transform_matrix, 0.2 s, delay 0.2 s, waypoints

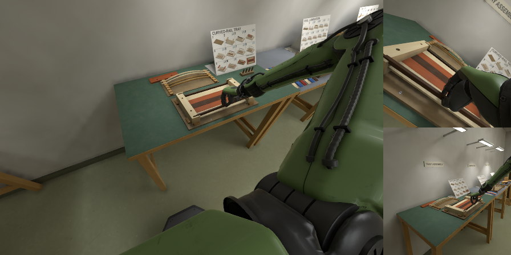R 553 -418 71, 11 -2 -99, 99 8 11, 3, tips 15 37 124, 23 55 125, 6 55 125, -10 38 59. Base. Head -23 52. Camera 120 -30 549, 57 -24 -78, -39 -92 0
matrix: -0.075 0.991 0.111 0.553 0.997 0.078 -0.022 -0.418 -0.031 0.109 -0.994 0.071; gripper: 0.003; thumb: 0.015 0.037 0.124; index: 0.023 0.055 0.125; middle: 0.006 0.055 0.125; ring: -0.010 0.038 0.059
base: 0.000 0.000 0.000
head: -0.399 0.899

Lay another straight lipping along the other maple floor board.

matrix: -0.069 0.991 0.113 0.550 0.997 0.072 -0.023 -0.419 -0.031 0.111 -0.993 0.068; gripper: 0.000; thumb: 0.016 0.048 0.119; index: 0.022 0.049 0.123; middle: 0.005 0.049 0.122
head: -0.395 0.902
